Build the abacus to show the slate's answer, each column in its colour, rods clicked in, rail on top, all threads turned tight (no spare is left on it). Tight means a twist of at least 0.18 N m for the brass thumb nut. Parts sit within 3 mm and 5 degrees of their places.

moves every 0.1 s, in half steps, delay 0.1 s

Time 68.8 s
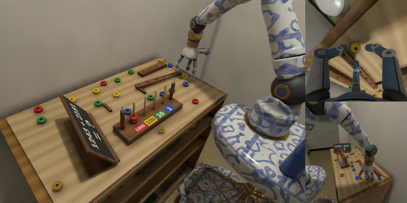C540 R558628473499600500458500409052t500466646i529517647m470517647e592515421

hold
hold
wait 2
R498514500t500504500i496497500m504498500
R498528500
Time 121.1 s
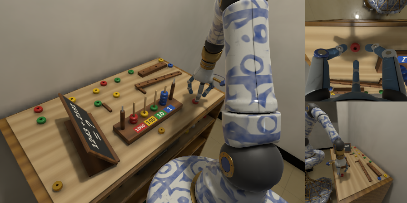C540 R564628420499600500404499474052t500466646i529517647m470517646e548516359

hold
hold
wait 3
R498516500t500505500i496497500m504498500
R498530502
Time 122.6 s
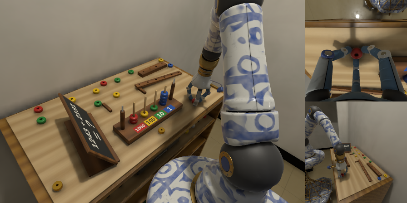C540 R564636421499600501404500473030t500479647i520512647m479512647e548520363

Rt500504498i494496497m506497497
Rt500508496i489493494m511493495
Rt500511495i486492493m513492493
hold
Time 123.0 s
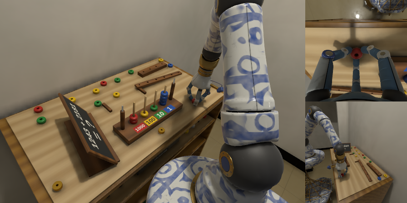C540 R564636421499600501404500473027t500480646i519511646m480511646e548520363

hold
R498464498
R493428495
R469404480
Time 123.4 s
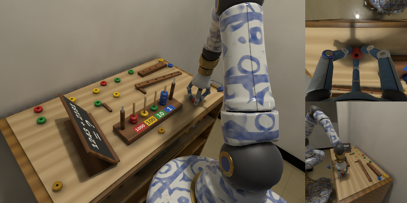C540 R564633421499600501404500474026t500480646i519511646m481511646e548518361

R444396465
R425398453
R415408444
R403426437
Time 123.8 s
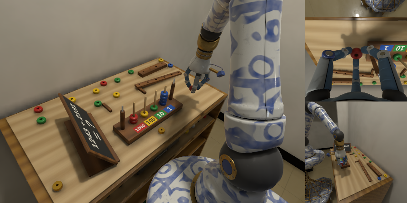C540 R553612414499600502404500474026t500480646i519511646m481511646e545507345

R396444432
R389464427
R384482424m513494495
R384496424
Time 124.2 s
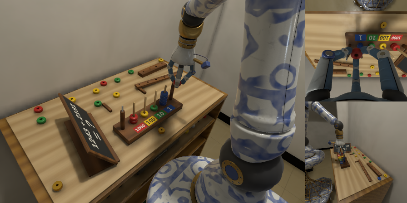C540 R531599399499600502404500474026t500480646i519511646m481511646e544499328

R386504424498500500500
R391510427
R398512434
R424512449
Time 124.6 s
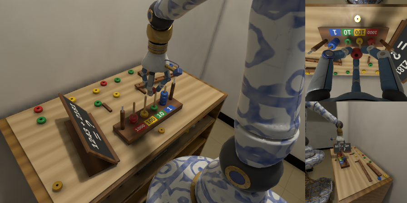C540 R507599383500600501404500474026t500481646i519511646m481511646e541498321

R452510467
R478504484
R493502495
hold
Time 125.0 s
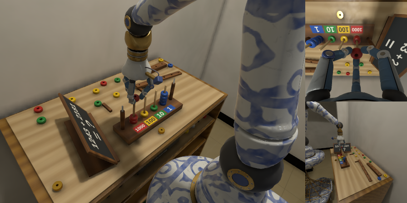C540 R495601375499600501404500474026t500481646i519511646m481511646e538498320

R500500502
hold
hold
hold
R500506500
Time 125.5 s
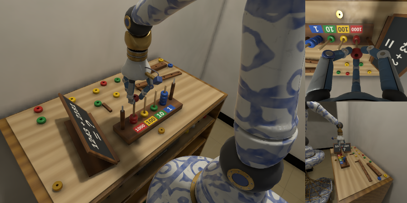C540 R495601375499600501404499474026t500481646i519511646m481511646e538498320

R500512498
R500516498
R500518500
R500526502
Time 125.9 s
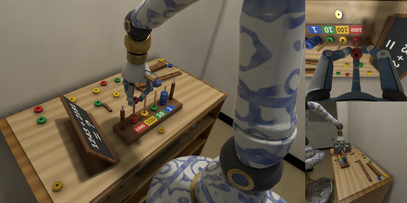C540 R495604375499600501404499473026t500481646i519511646m481511646e537499321

R502534500
R502540500e477508509
R500542500
R500542500
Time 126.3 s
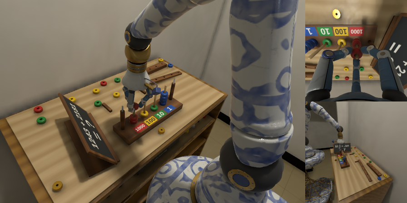C540 R495613375499600501404499473026t500481646i519511646m481511646e532501324

R500538500
R500530500
R500520500
R502510500
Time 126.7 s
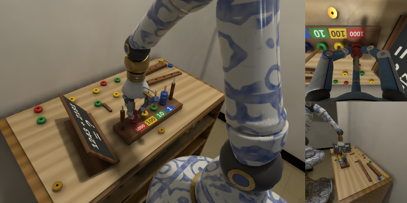C540 R495620375499600501404499473026t500481646i519511646m481511646e529502326

hold
R500500500
hold
Rt500507497i491494496m510495496
R500498500t500502499i497498499m504498499
R500490500t500499500i501500500m499500500
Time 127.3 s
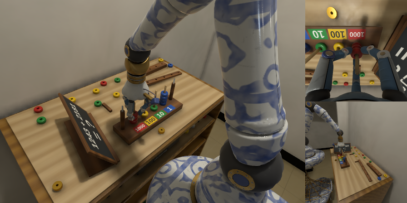C540 R495621375499600501404499473026t500481646i519511646m481511646e529503327

R498462500t500499500i501501500m499501500
R497432505t500498500i501501500m498501500
R491422516t500498500i501501500
R484428532t500494500i504503500m495503500
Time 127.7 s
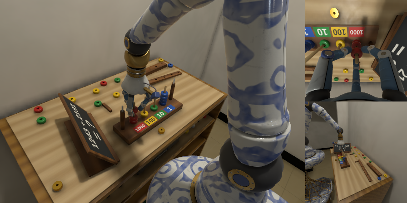C540 R494613376499600501404499473031t500478646i521512647m479512647e532501324

R472454553t500489500i509505500m492505500
R463486569i507504500m493504500
R455522585t500494500
R449550597
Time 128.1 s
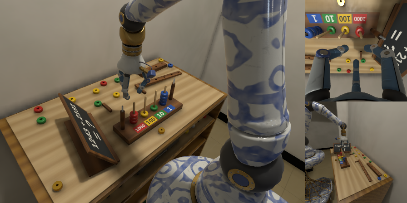C540 R489602386499600501404499474048t500468646i528516647m472516647e530502327

R448570601i501500500
R451578598
R455580589
R460578580
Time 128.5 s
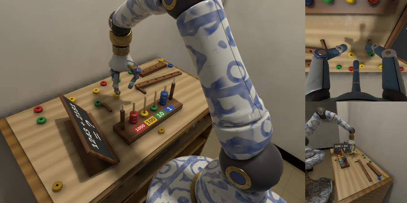C540 R477617410500600500404500474051t500466646i529517647m471517647e514523350

R469560558
R481540537
R491518516
R497506505
